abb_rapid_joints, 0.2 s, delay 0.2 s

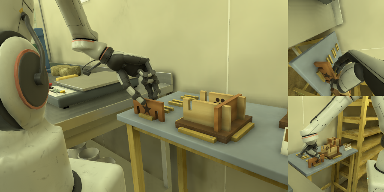R joints -19 24 112 -82 72 55, 575 -23 74, -30 -55 -78, 88 -47 -1, 31, tips 21 42 177, 33 93 178, 9 93 178, -14 57 94, -30 55 84. Torso joints 517. Base. Camera -116 -270 294, 90 34 -28, 33 -94 -9
MoveAbsJ [-19.5,24.4,112.0,-82.4,72.2,54.8], vmax, fine, tool0;
g_MoveTo 30.6;
Set_thumb [21.4,41.5,176.6];
Set_index [33.3,93.4,177.9];
Set_middle [9.3,93.5,177.8];
Set_ring [-14.1,57.0,94.1];
Set_little [-30.1,55.4,84.4];
Set_torso [517.2];
Set_base [0.0,0.0,0.0];

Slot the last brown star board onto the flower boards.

MoveAbsJ [-19.5,26.0,112.4,-83.0,70.9,57.4], vmax, fine, tool0;
g_MoveTo 17.6;
Set_thumb [21.5,47.9,176.6];
Set_index [33.3,85.5,178.0];
Set_middle [9.3,85.7,177.9];
Set_ring [-13.9,57.1,94.6];
Set_little [-29.5,55.5,84.3];
